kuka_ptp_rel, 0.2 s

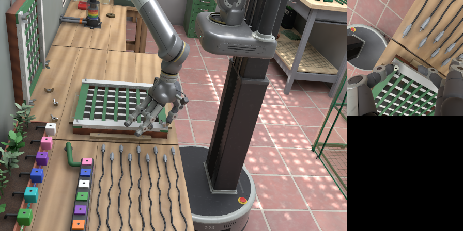R joints 1 77 67 122 -115 75 66, 318 364 852, 4 3 -100, 84 54 5, 61, tips 0 -41 167, 30 119 162, 0 43 173, -30 123 159. Torso joints 849. Base. Camera 483 1468 1600, -16 -83 -54, -99 10 13

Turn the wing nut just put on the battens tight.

PTP_REL {A1 -2.70, A2 0.30, A3 -0.05, A4 -3.98, A5 1.76, A6 -0.18, A7 -5.43}
GRIP(64.2)
SET_thumb({thumb_x 0.0, thumb_y -1.4, thumb_z 1.0})
